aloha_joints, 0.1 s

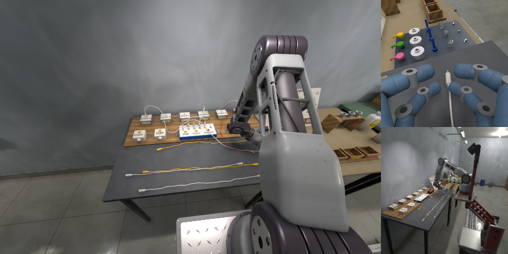R joints 14 60 110 -85 59 -96, 654 -328 86, -18 -84 -52, -96 26 -9, 22, tips 18 -19 131, 18 19 130, -18 13 147, -18 -13 147. Torso joints 517. Base. Head -6 45. Camera 231 182 692, 71 -7 -70, -10 -100 0
[0.242, 1.039, 1.918, -1.487, 1.034, -1.682, 0.18, 0.018, -0.019, 0.131, 0.018, 0.019, 0.130, -0.018, 0.013, 0.147, -0.018, -0.013, 0.147, 0.517, 0.000, 0.000, 0.000, -0.100, 0.780]

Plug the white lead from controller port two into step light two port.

[0.245, 1.086, 1.905, -1.519, 1.047, -1.731, 0.18, 0.018, -0.019, 0.131, 0.018, 0.020, 0.131, -0.018, 0.013, 0.147, -0.018, -0.013, 0.146, 0.517, 0.000, 0.000, 0.000, -0.101, 0.780]
